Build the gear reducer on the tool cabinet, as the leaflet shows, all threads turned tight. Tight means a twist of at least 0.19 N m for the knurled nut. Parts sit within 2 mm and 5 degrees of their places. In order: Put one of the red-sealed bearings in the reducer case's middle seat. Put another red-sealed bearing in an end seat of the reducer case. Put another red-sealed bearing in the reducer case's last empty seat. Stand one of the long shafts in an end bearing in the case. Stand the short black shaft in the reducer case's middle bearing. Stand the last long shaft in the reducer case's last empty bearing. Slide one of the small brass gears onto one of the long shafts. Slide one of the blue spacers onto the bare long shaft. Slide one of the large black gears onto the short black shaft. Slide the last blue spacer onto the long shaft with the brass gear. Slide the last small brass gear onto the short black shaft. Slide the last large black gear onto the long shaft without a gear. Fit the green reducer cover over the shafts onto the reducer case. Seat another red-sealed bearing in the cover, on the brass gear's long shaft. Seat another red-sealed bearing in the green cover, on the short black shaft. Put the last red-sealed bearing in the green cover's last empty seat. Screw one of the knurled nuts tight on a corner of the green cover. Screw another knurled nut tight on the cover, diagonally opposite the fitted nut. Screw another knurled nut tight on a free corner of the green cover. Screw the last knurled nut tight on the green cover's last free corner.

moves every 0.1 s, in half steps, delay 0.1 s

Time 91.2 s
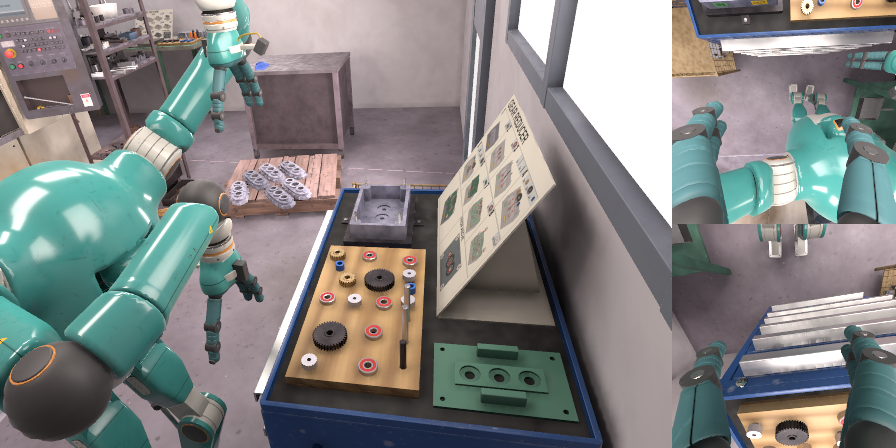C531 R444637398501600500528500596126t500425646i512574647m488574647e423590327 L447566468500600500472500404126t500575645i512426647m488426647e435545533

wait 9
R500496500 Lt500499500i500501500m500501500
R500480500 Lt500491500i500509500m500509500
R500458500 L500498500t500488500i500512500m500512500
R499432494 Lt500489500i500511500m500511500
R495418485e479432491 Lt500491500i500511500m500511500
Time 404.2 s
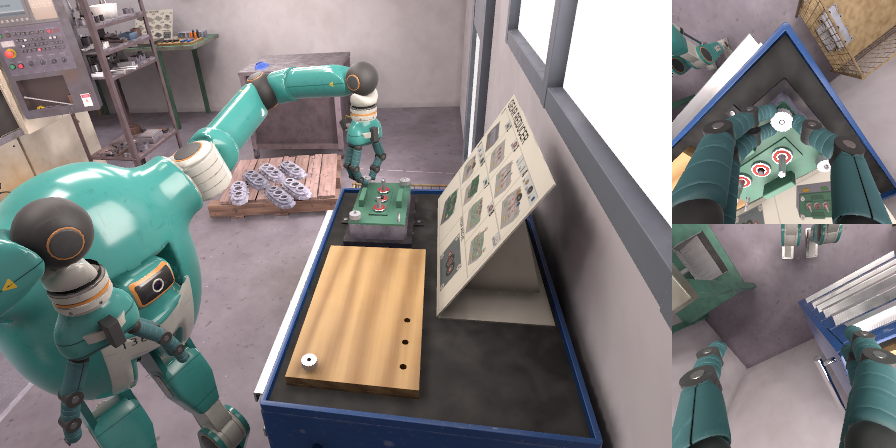C531 R423616349500600500559500581126t500425646i512574647m488574647e370577300 L509624504500600500586500550014t500516645i512484646m488485646e446578544

L500500500500604500500e504508500
L500500500500604500500
L500502500500604500500
L500500500501604498500e504508500
L500500500501604498500
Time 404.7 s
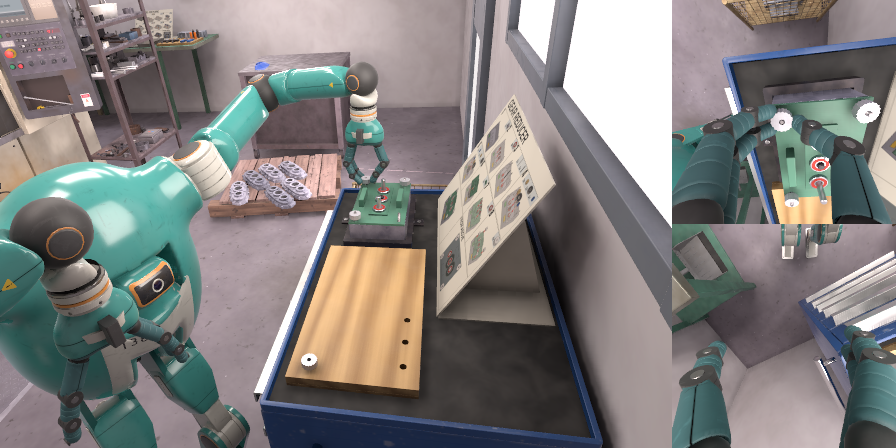C531 R423616349500600500559500581126t500425646i512574647m488574647e370577300 L509624504500600500590500457014t500516645i512484646m488485647e447580545

L500502500500604500500e501510503
L500500500500604500500
L500500500500604500500
L499500502500604500500
L501500503500606500500
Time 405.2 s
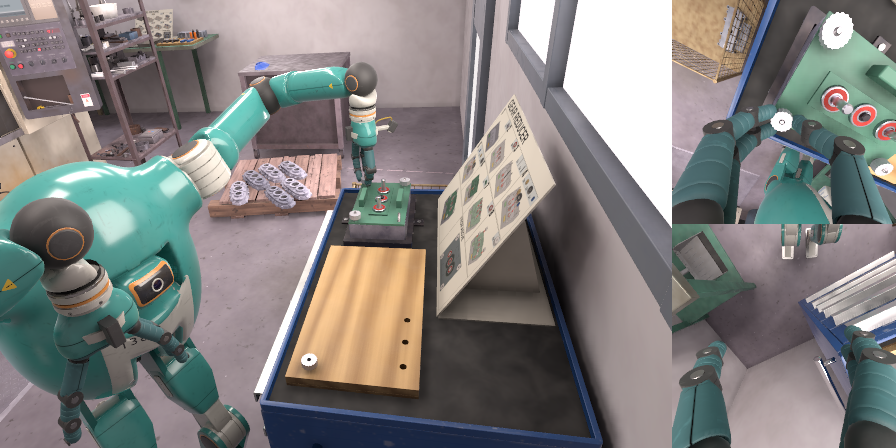C531 R423616349500600500559500581126t500425646i512574647m488574647e370577300 L508624504500600500516501401014t500516645i512484646m488485647e448582545

L502500501500606500500
L502500501498604499500
L502500501498604499500e499508502
L502500501500604500500
L502500501500604500500e497496501
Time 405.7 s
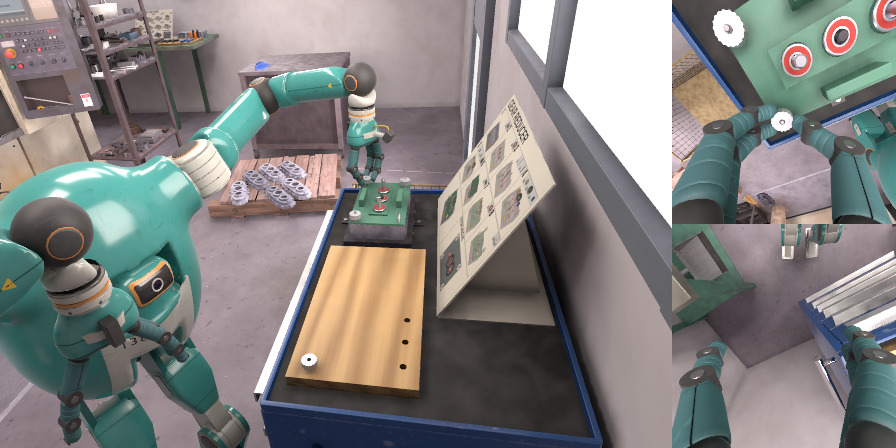C531 R423616349500600500559500581126t500425646i512574647m488574647e370577300 L508624504500600500427500432014t500516645i512484646m488485647e447582545

L502500501500604500500
L502500501498604499500
L502500501498602499500t500488495i500510497m500509497
L502500501500586500500t500496499i500503499m500503499
L500500500500560500500t500501500i500499500m500499500e502508501
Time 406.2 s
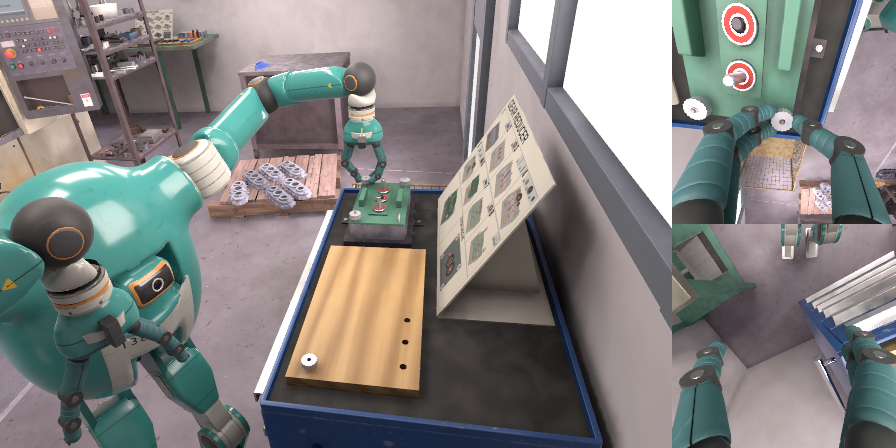C531 R423616349500600500559500581126t500425646i512574647m488574647e370577300 L508624505500600500402500519015t500516645i512484646m488485647e447581545

L500500500500510500500t500502500i500498500m500498500
L501500498500460500500t500503500i500497500m500497500
L499500497500422500500t500504500i500496500m500496500e501494498
L499500497500400500500
L501500498500392500500i500498500m500496500e498494499
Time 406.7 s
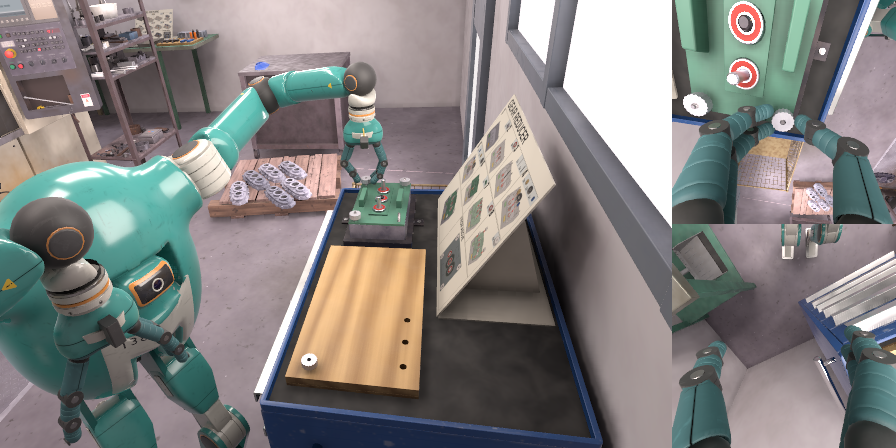C531 R423616349500600500559500581126t500425646i512574647m488574647e369577300 L508624504500600500400500496023t500521646i512480647m488481647e447581545

L501500498500390500500
L501500498500390500500e498494499
L501500498500390500500
L501500498500390500500e500494500
L502500501500390500500
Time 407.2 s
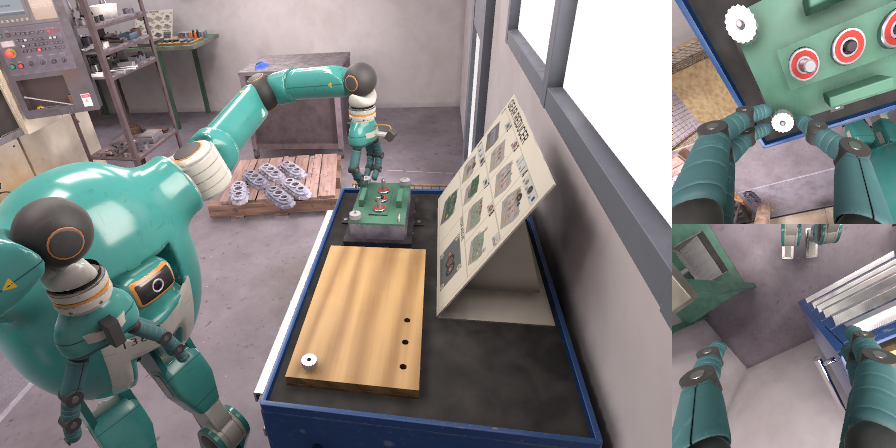C531 R423616349500600500559500581126t500425646i512574647m488574647e370577300 L509624504500600500452500412026t500522646i512479647m488478647e447579545

L502500501500390500500
L502502501500390500500e499494497
L503500499500390500500
L502500501500390500500e498496499
L502498501500390500500
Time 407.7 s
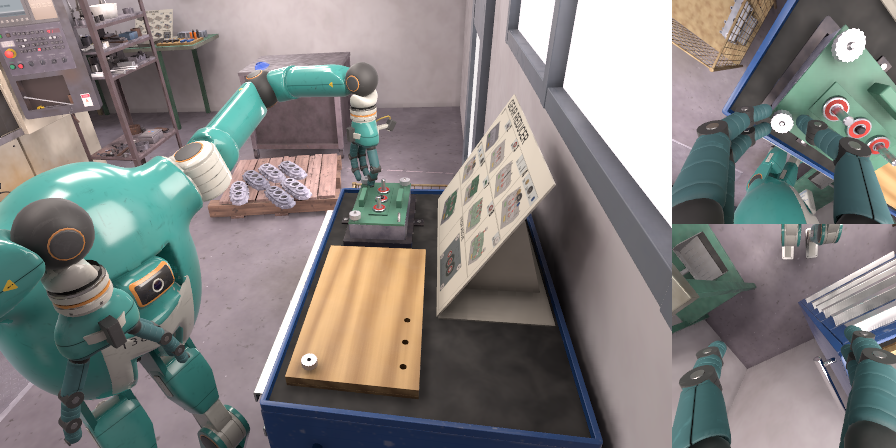C531 R423616349500600500559500581126t500425646i512574647m488574647e370577300 L509624504500600500550501413026t500522646i512479647m488478647e446577544

L502500501500390500500
L499500502500390500500e497494501
L499500502500390500500
L501500503500390500500
L501500503500390500500e497492498
